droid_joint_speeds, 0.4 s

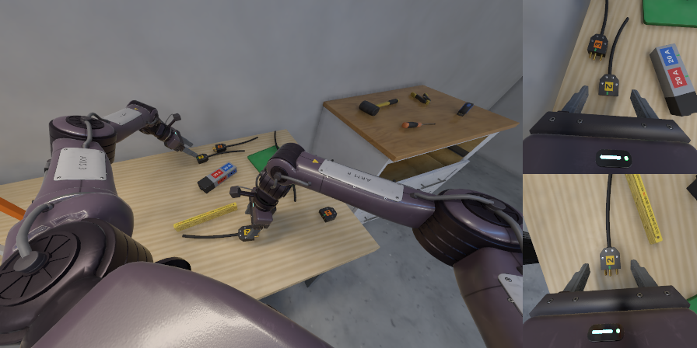R joints 85 -9 -94 80 -69 8 53, 344 208 905, -21 29 -94, 80 59 1, 76. L joints 92 68 -124 37 -41 52 -130, 536 651 903, 48 -31 -82, -54 -84 0, 78. Torso joints 721. Base. Head 29 47. Camera 125 44 1432, 60 33 -73, 49 -87 0

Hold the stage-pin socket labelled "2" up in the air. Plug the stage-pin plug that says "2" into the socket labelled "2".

[-0.17, -0.07, -0.16, -0.14, 0.15, -0.10, -0.10, 0.31, -0.42, -0.09, 0.23, -0.08, 0.33, -0.02, 0.21, 0.29, 0.000, 0.000, 0.000, 0.000, 0.00, 0.00]
